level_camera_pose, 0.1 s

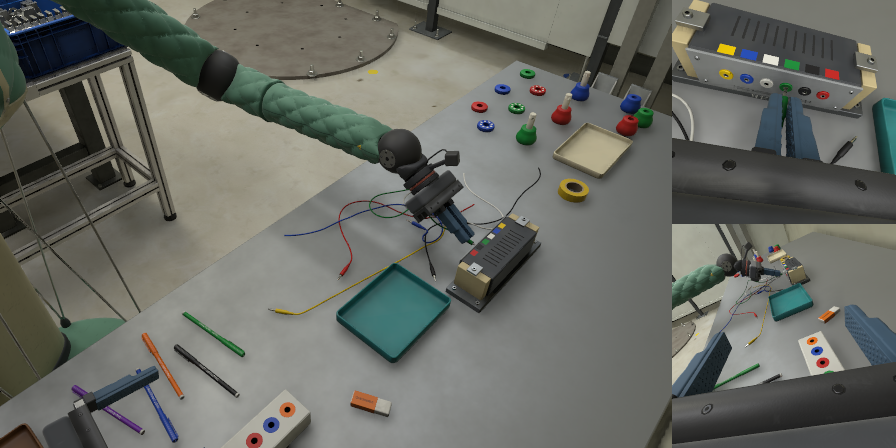R -188 589 287, 76 13 64, 62 13 -77, 110. L 257 723 725, 62 53 -58, -69 0 -73, 6. Camera 774, 1 69 72, 100 -1 0
R453647322576513564562513423110 L564681431562553442431500427006

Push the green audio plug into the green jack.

R453647322576513563562513423110 L565681430562553442431500427000
